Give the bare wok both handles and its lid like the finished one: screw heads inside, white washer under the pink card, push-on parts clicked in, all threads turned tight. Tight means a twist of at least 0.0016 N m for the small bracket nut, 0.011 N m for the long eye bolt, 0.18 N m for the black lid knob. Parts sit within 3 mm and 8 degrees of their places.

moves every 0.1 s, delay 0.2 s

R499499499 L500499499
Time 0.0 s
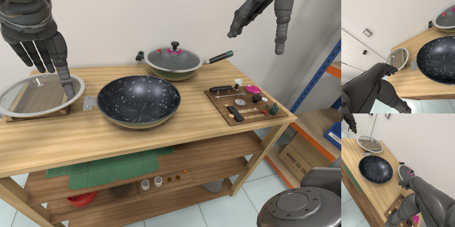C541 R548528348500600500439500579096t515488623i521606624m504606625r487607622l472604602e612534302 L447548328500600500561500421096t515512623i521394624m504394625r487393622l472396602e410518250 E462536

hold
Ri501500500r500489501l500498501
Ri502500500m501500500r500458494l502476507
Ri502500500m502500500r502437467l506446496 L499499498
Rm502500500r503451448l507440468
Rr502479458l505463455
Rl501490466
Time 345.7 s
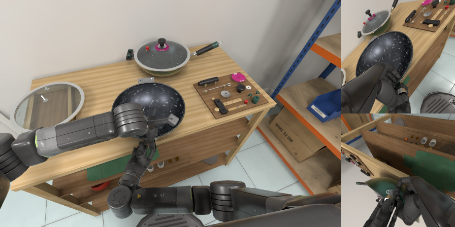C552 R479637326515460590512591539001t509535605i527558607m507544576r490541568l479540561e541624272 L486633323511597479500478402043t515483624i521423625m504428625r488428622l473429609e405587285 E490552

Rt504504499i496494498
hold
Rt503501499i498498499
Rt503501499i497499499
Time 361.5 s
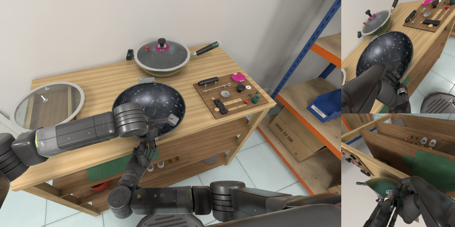C552 R479637326515460590512591539000t511539606i525554608m506544576r491541568l479540561e541624272 L486633323511597479500479402043t515483624i521423625m504428626r488428622l473429609e405587285 E490552

hold
Rt502503499i498497499
hold
hold
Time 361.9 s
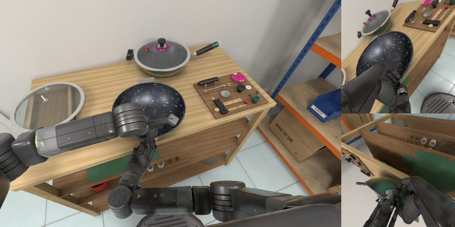C552 R480638326515460590512591539000t511539606i524554608m506544576r491541568l479540561e541624272 L486633323511597479500479402043t515483624i521423625m504428626r488428622l473429609e405587285 E490552

Rt501502498i500498498
Rt499499499i502500499
Rt497497499i504503499
Ri502503500
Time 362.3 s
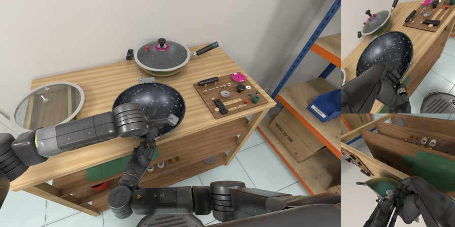C552 R480638326515460590512591539000t512539606i524554609m506544576r491541568l479540561e541624272 L486633323511597479500479402043t515483624i521423625m504428626r488428622l473429609e405587285 E490552

Rt501497500i499504500
Rt505498500i495504500
Rt507498500i493504500
Rt499500500i501500500
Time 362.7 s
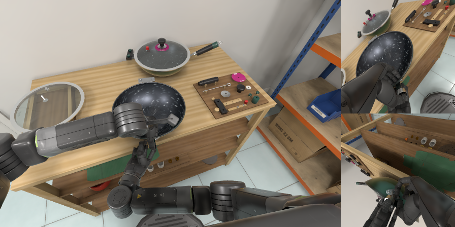C552 R479637326515460590512591539000t510536605i526557608m506544576r491541568l479540561e541624272 L486633323511597479500479402043t515483624i521423625m504428626r488428622l473429609e405587285 E490552

Rt500499501i500501501m500500499
Rt503498501i497501500m500499498r500499498l500499499
Ri495502500
hold
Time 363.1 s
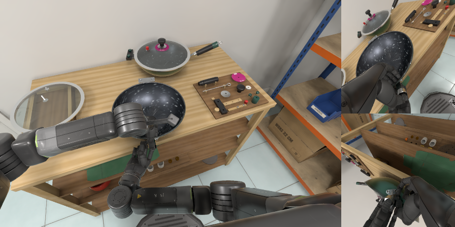C552 R479637326515460590512591539003t513535605i523560608m506544576r491541568l479540561e541624272 L486633323511597479500478402043t515483624i521423625m504428625r488428622l473429609e405587285 E490552

hold
hold
hold
hold
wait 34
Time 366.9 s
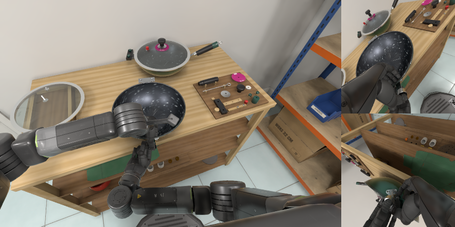C552 R480637326515460590512591539005t518533606i518561608m506543574r491540566l479539560e541624272 L486633323511597479499478402043t515483624i521423625m504428625r488428622l473429609e405587285 E490552

hold
hold
R500500500
R500500501
hold
hold
R500499500
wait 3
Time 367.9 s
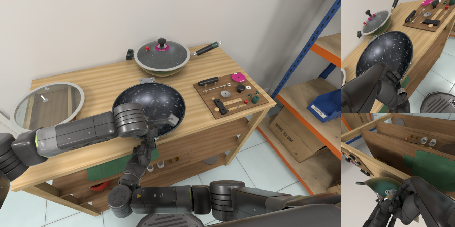C552 R479638327515460590512591539005t518533606i518561608m506543574r491540566l479539560e541624272 L486633323511597479499478402043t515483624i521423625m504428625r488428622l473429609e405587285 E490552

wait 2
Rt500501500i500498500
Rt500505500i500495500
Ri500495500
Ri501495500
Rt500497500i501495500
Rt500498499i500498498m500500499l500500499
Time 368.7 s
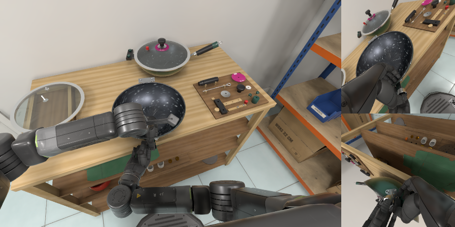C552 R479638327515460590512591539000t518537606i518557608m506543574r491540566l479539560e541624272 L486633323511597479499478402043t515483624i521423625m504428625r488428622l473429609e405587285 E490552

R501499500t500500499m500500497r499500498l500500498
Rt500502499i500498498r500500497l500500497
Rm500500497r500500497
Rm500500497r500501498l500501498
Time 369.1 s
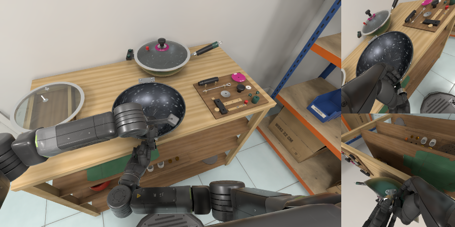C552 R479638327515460590512591539000t517535606i519556607m506543572r490540565l479539558e541624272 L486633323511597478499478402043t515483624i521423625m504428625r488428622l473429609e405587285 E490552

Rr500501498l500501498
hold
hold
hold
Rm500501499
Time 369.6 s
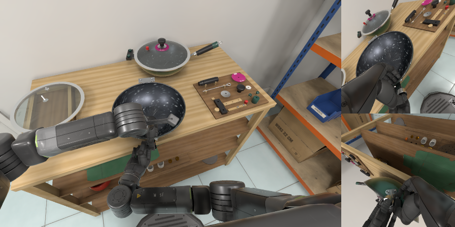C552 R479638327515460590512591539000t517536605i519556607m506543569r490541561l478540555e541624272 L486633323511597478499478402043t515483624i521423625m504428625r488428622l473429609e405587285 E490552

hold
Rr499501499
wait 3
Ri500499499m500500501r500500501l500500501
Rt500499500i500504500m500500502r500500502l500500502
Rt500498500i501505500m500500503r500500503
Rt497498500i503503500m500500503l501500502
Rt494499500i506500500m500500503r500500502l501500502
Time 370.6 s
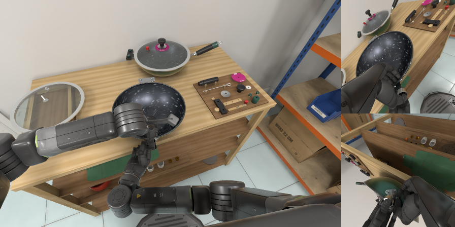C552 R479638327515460590512591539000t517536605i519557607m506544569r490541562l478540556e541624272 L486633323511597478499478402043t515483624i521423625m504428625r488428622l473429609e405587285 E490552

Rt491501500i507497500r500500502
Rt493502500i505496500l500500502
Rt498503500i502496500m500501501r500500502
Rt502504499i498495499
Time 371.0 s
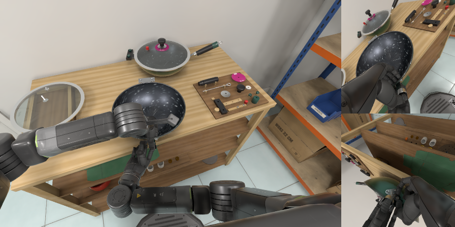C552 R479637327515460590512591539002t511534605i525559607m506544573r490541565l479540559e541624272 L486633323511597479499478402043t515483624i521423625m504428625r488428622l473429609e405587285 E490552

Rt504505499i496495499m500500501
Rt504504499m500500501
Rt503502500
Rm500500501r500500501l500500501
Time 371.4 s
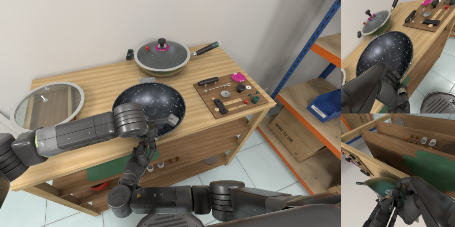C552 R479638327515460590512591539000t510539605i525553607m506545574r490541566l478540560e541624272 L486633323511597479499478402043t515483624i521423625m504428625r488428622l473429609e405587285 E490552

Rt504502499i498498499
Rt504501499i497498499
Rt505501498i497498498
Rt504502498i497498498
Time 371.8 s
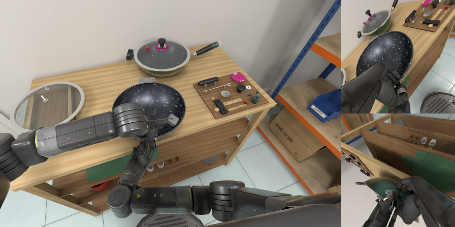C552 R479638326515460590512591539000t512538606i524554608m506545575r490541567l478540561e541624272 L486633323511597479499478402043t515483624i521423625m504428625r488428622l473429609e405587285 E490552

Rt504502498
Rt503502499
Rt502499500i499500500
Rt501498500i499504500
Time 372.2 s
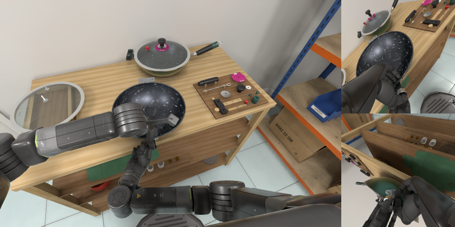C552 R479638326515460590512591539000t517537605i520555607m506545575r490541567l478540561e541624272 L486633323510597479500478402043t515483624i521423625m504428625r488428622l473429609e405587285 E490552

Rt501497500i499505500
Rt498497500i501504500
Rt495499500i505501500
Rt491501500i508498500
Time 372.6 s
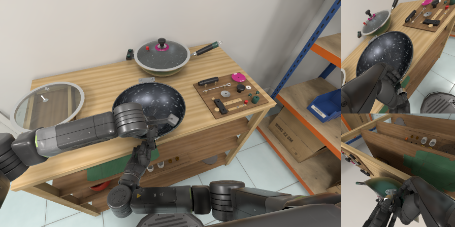C552 R479637327515460590512591539002t519535605i519559607m506545575r490541567l478540561e541624272 L486633323510597479499478402043t515483624i521423625m504428625r488428622l473429609e405587285 E490552

Rt491502500i507496500m500500501
Rt495502500i503496500
Rt500504500i499495499
Rt504505500i497495499
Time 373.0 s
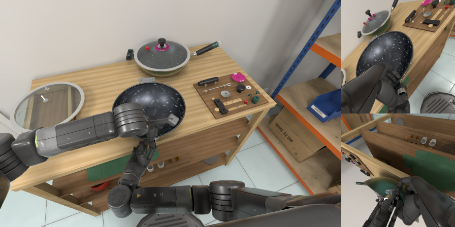C552 R479637327515460590512591539002t510535605i526558607m506545575r490541567l478540561e541624272 L486633323510597479499478402043t515483624i521423625m504428625r488428622l473429609e405587285 E490552

Rt504505499i497495499
Rt503503499
Rt503502499i498498499
Ri497498499
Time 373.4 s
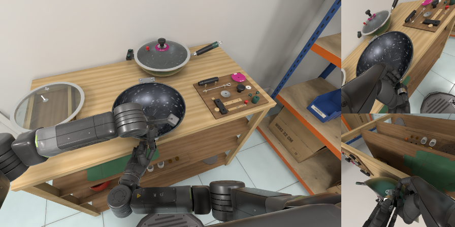C552 R479638327515460590512591539000t511539606i525553607m506545576r490541567l478540561e541624272 L486633323510597479499478402043t515483624i521423625m504428625r488428622l473429609e405587285 E490552

Rt504501498i497498498
Rt504501498i497498498
Rt504502498i497498498
Rt504502499
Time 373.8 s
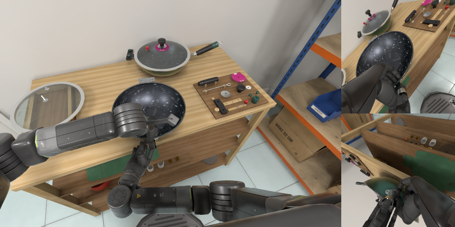C552 R479638326515460590512591539000t513538606i523554608m506545576r490541567l478540561e541624272 L486633323510597479500478402043t515483624i521423625m504428625r488428622l473429609e405587285 E490552

Rt504502499
hold
Rt501498500i499502500
Rt501497500i499505500
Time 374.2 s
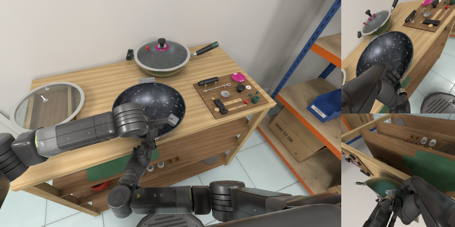C552 R479638326515460590512591539000t517537605i520555607m506545576r490541567l478540561e541624272 L486633323510597479500478402043t515483624i521423625m504428625r488428622l473429609e405587285 E490552

Rt500497500
Rt496498500i503503500
Rt492500500i507499500
Rt490502500i508497500
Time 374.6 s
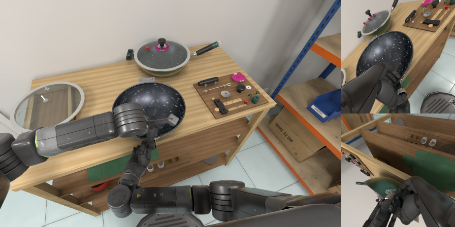C552 R479637327515460590512591539004t518534605i519560607m506545576r490541567l478540561e541624272 L486633323510597479499478402043t515483624i521423625m504428625r488428622l473429609e405587285 E490552

Ri505496500
Rt498503500i501495499
Rt503505500i498495499
Rt504506499i496495499
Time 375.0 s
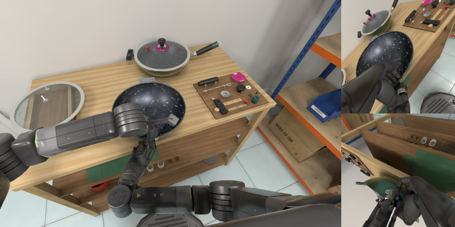C552 R479638327515460590512591539001t508535605i527557607m506545576r490541567l478540561e541624272 L486633323510597479499478402043t515483624i521423625m504428625r488428622l473429609e405587285 E490552

Rt504504499
Rt503502499
Rt504501499
Ri498498498
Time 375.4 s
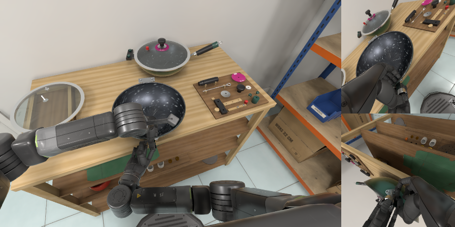C552 R479638327515460590512591539000t511539606i524554608m506545576r490541567l478540561e541624272 L486633323510597479499478402043t515483624i521423625m504428625r488428622l473429609e405587285 E490552

Rt504501499i497498499
Rt504502498i496498498
Rt504502498
Rt504502499
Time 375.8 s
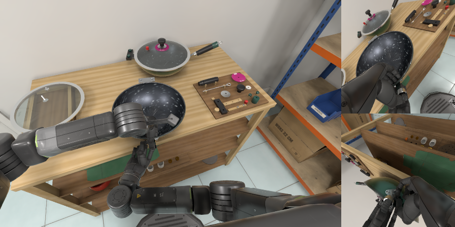C552 R479638326515460590512591539000t514537606i523555608m506545576r490541567l478540561e541624272 L486633323510597479499478402043t515483624i521423625m504428625r488428622l473429609e405587285 E490552

Ri499497499
Rt501498500i499501500
Rt501497500i499504500
Ri499505500
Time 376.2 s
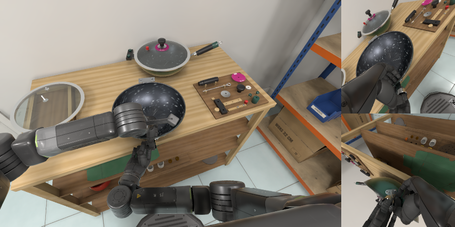C552 R479638326515460590512591539000t518537605i519555607m506545576r490541567l478540561e541624272 L486633323510597479500478402043t515483624i521423625m504428625r488428622l473429609e405587285 E490552

Rt498498500i502504500
Rt494500500i506501500
Rt491501500i508498500
Rt492502500i507496500
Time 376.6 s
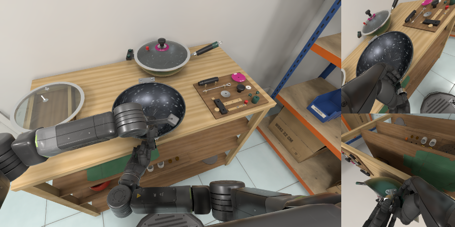C552 R479637327515460590512591539004t518534605i519560607m506545576r490541567l478540561e541624272 L486633323510597479499478402043t515483624i521423625m504428625r488428622l473429609e405587285 E490552

Rt496502500i503495500
Rt501504500i499495499
Rt503505499i496495499
Rt504504499i496496499
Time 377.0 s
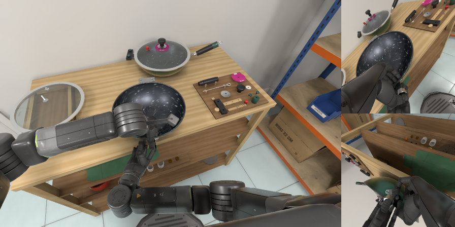C552 R479638327515460590512591539000t509535605i528556607m506545576r490541567l478540561e541624272 L486633323511597479499478402043t515483624i521423625m504428625r488428622l473429609e405587285 E490552

hold
Rt503502500
Rt503502499i498498498
Rt504502498i497498498
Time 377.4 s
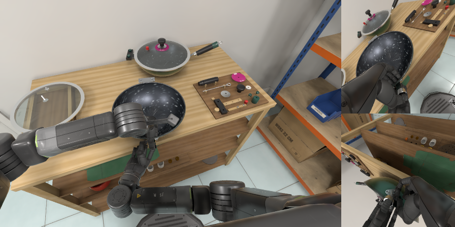C552 R479638327515460590512591539000t511538606i524554608m506545576r490541567l478540561e541624272 L486633323510597479499478402043t515483624i521423625m504428625r488428622l473429609e405587285 E490552

Rt504501498
Rt504502498i497498498
Rt504502499
Ri499497499
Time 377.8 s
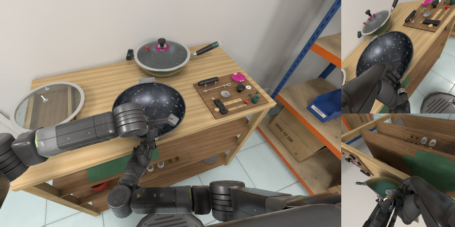C552 R479638326515460590512591539000t514537605i521555608m506545576r490541567l478540561e541624272 L486633323510597479500478402043t515483624i521423625m504428625r488428622l473429609e405587285 E490552

Rt501499500i499500500
Rt501498500i499503500
Rt501497500i499505500
Rt500497500i501504500
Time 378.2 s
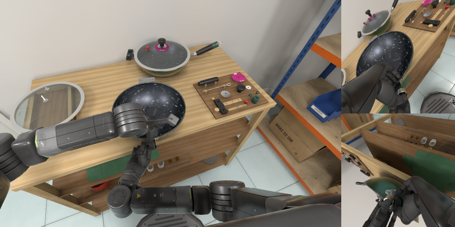C552 R479638326515460590512591539000t518537605i519555607m506545576r490541567l478540561e541624272 L486633323510597479499478402043t515483624i521423625m504428625r488428622l473429609e405587285 E490552

Rt496499500i504502500
Rt492500500i507498500
Rt491502500i508497500
Rt494502500i504496500
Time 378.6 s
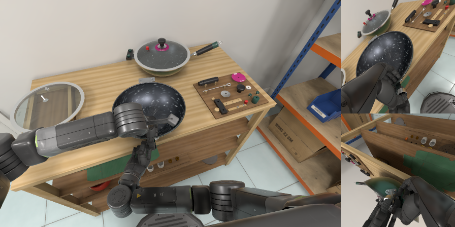C552 R479637327515460590512591539004t517534605i520560607m506545576r490541567l478540561e541624272 L486633323510597479499478402043t515483624i521423625m504428625r488428622l473429609e405587285 E490552

Rt499503500i500496499
Rt503505499i497494499
Rt504505499i497494499
Ri497497500
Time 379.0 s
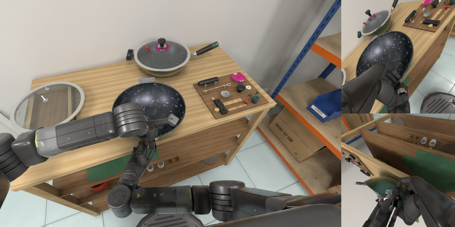C552 R479638327515460590512591539000t509536605i527556607m506545576r490541567l478540561e541624272 L486633323510597479499478402043t515483624i521423625m504428625r488428622l473429609e405587285 E490552

Rt503502500
Ri497498498
Rt504501499
Rt504501498i497498498
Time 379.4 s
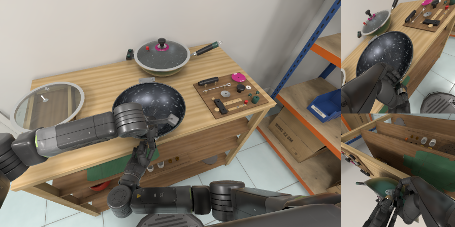C552 R479638326515460590512591539000t511538606i524554608m506545576r490541567l478540561e541624272 L486633323510597479500478402043t515483624i521423625m504428625r488428622l473429609e405587285 E490552

Rt504502498
Rt504502498i497498498
Rt504502499
hold
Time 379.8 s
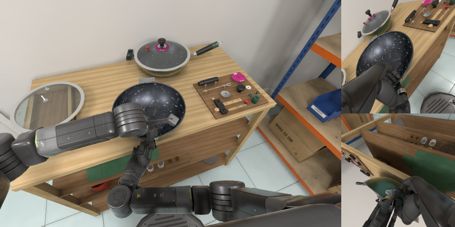C552 R479638326515460590512591539000t515537605i520555608m506545576r490541567l478540561e541624272 L486633323510597479500478402043t515483624i521423625m504428625r488428622l473429609e405587285 E490552

Rt501498500i500502500
Rt501497500i499505500
Rt500497500i500505500
Rt497498500i503503500
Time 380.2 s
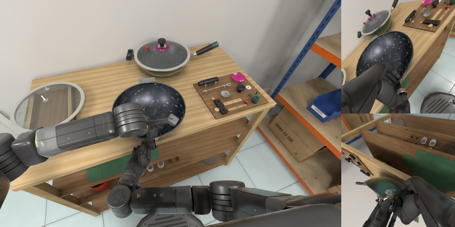C552 R479638327515460590512591539000t518536605i519556607m506545576r490541567l478540561e541624272 L486633323511597479499478402043t515483624i521423625m504428625r488428622l473429609e405587285 E490552

Rt493500500i506499500
Rt491501500i508497500
Rt493502500i506496500
Rt497503500i502496500
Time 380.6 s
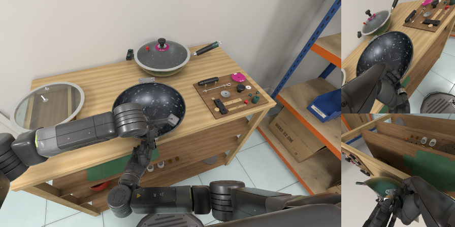C552 R479637327515460590512591539004t515534605i522560607m506545576r490541567l478540561e541624272 L486633323510597479499478402043t515483624i521423625m504428625r488428622l473429609e405587285 E490552

Rt501504499i498495499
Rt504505499i496494499
Rt504504500
Rt503502500i498498499
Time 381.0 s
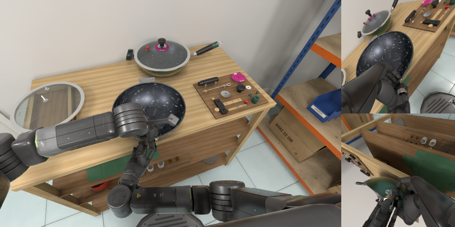C552 R479638327515460590512591539000t509537605i526555607m506545576r490541567l478540561e541624272 L486633323511597479499478402043t515483624i521423625m504428625r488428622l473429609e405587285 E490552

Ri498498498
Rt503502499i497498498
Rt504501499
Rt505501498i497498498
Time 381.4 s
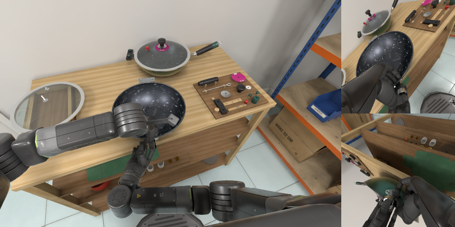C552 R479638327515460590512591539000t512538606i524554608m506545576r490541567l478540561e541624272 L486633323511597479499478402043t515483624i521423625m504428625r488428622l473429609e405587285 E490552

Ri497498498
Rt504502499
Ri499497499
Rt501499500i499501500
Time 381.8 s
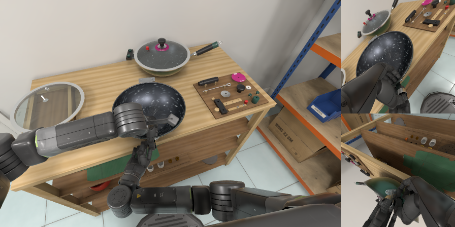C552 R479638326515460590512591539000t516537605i520555607m506545576r490541567l478540561e541624272 L486633323510597479500478402043t515483624i521423625m504428625r488428622l473429609e405587285 E490552

Rt501498500i499504500
Rt501497500i499505500
Rt499497500i501504500
Rt495499500i505501500
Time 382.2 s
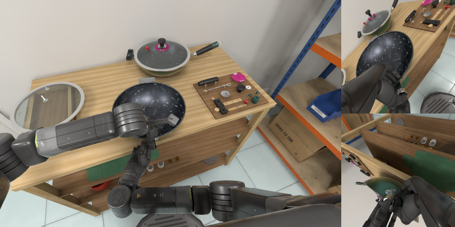C552 R479638327515460590512591539000t518536605i519556607m506545576r490541567l478540561e541624272 L486633323510597479499478402043t515483624i521423625m504428625r488428622l473429609e405587285 E490552

Rt491501500i508498500
Rt491502500i507496500
Rt495502500i504496500
Rt500504500i499495499
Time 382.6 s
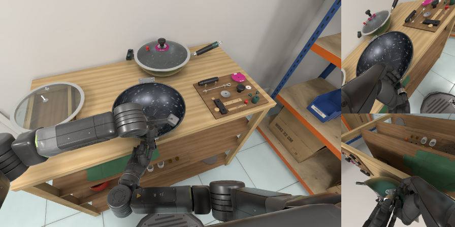C552 R479637327515460590512591539003t513534605i524559607m506545576r490541567l478540561e541624272 L486633323510597479499478402043t515483624i521423625m504428625r488428622l473429609e405587285 E490552

Rt504505499i497495499
Rt504505499i496495499
hold
Rt503502500i498497499
